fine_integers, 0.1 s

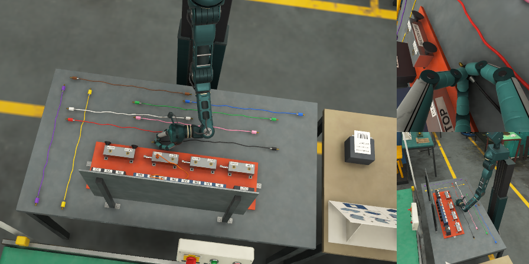R 395 -141 21, 17 -77 -62, -13 60 -79, 1, tips 0 0 148, 11 7 151, -11 7 151. Base. Camera 1124 29 1927, -39 1 -92, -13 99 6
39492,-14087,2085,-2990,27261,-13241,94,0,-8,14786,1139,657,15073,-1133,654,15067,0,0,0

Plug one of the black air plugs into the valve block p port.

39492,-14086,2179,-2993,27266,-13241,1682,0,1366,13875,-1576,-935,12936,1587,-942,12956,2,0,1
